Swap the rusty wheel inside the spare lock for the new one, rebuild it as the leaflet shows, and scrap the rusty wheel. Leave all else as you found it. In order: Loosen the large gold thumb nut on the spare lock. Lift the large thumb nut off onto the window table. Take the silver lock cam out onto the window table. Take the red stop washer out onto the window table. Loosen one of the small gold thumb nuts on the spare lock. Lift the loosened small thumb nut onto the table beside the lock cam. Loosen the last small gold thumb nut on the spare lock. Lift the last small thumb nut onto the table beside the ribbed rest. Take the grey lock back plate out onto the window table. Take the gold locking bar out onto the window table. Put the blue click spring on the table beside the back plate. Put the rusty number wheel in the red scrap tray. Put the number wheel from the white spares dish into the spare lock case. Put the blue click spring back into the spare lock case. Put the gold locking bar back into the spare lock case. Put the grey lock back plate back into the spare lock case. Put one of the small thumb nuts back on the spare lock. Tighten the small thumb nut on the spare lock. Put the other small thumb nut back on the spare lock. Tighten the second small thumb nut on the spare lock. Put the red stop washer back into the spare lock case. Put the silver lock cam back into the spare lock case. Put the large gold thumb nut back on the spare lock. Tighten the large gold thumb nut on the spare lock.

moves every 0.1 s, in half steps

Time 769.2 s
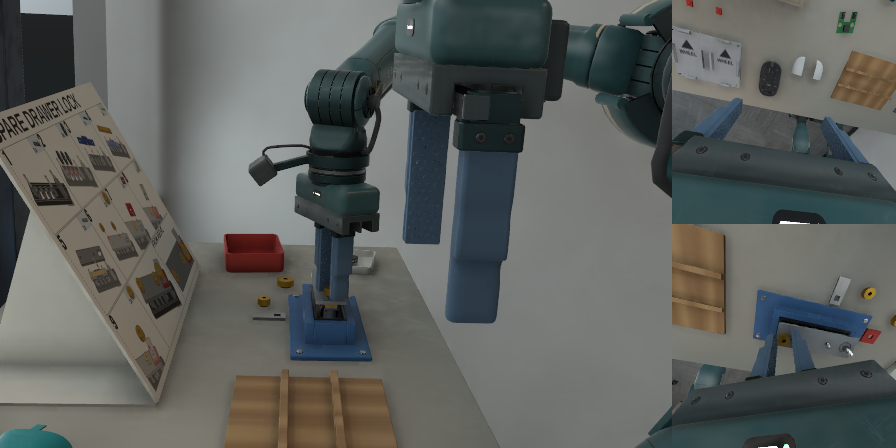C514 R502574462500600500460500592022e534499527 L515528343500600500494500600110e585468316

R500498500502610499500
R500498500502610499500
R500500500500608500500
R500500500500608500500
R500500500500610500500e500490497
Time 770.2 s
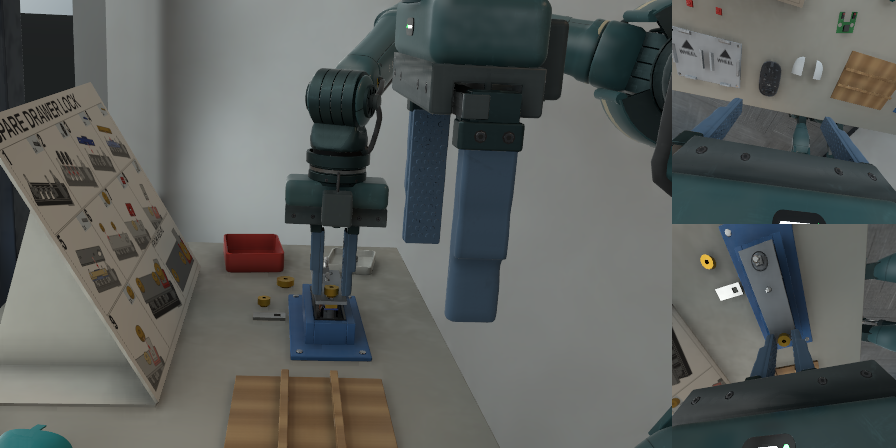C514 R502573462499600500600501493022e534494526 L515528343500600500494500600110e585468316

R500502500499610498500e499490493
R500500500499610498500
R500498500502608499500
R500500500502608499500
R500500500500610500500
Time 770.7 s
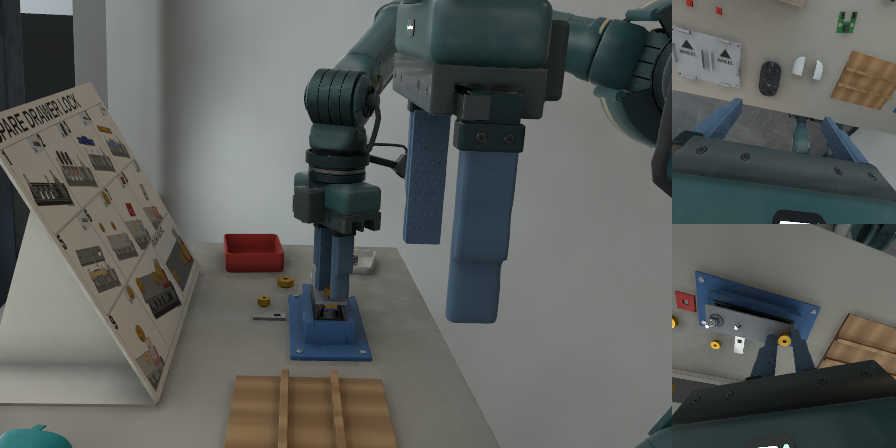C514 R502573462500600500545500411022e534492525 L515528343500600500494500600110e585468316

R500500500500608500500
R500500500500608500500e500484490
R500500500500610500500
R500500500502610499500
R500500500502608499500
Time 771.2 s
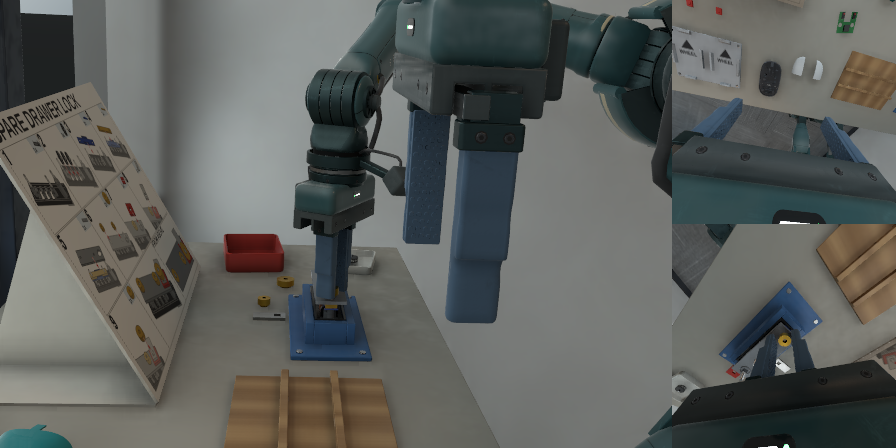C514 R502574462500600500446500416022e534489523 L515528343500600500494500600110e585468316

R500500500500608500500
R502500499500608500500e502482493
R500500500500608500500
R500500500500602500500
R500500500500564500500
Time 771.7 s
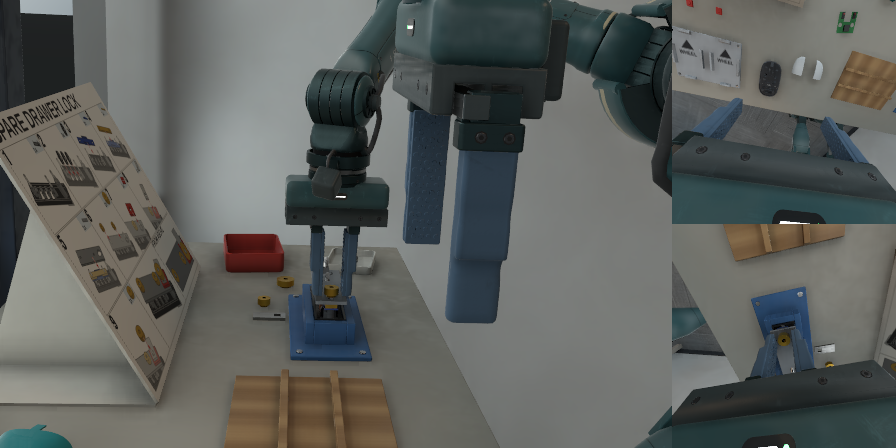C514 R502573462499600500400499491022e534485521 L515528343500600500494500600110e585468316

R500500500500522500500
hold
hold
R500500500499500498478
hold
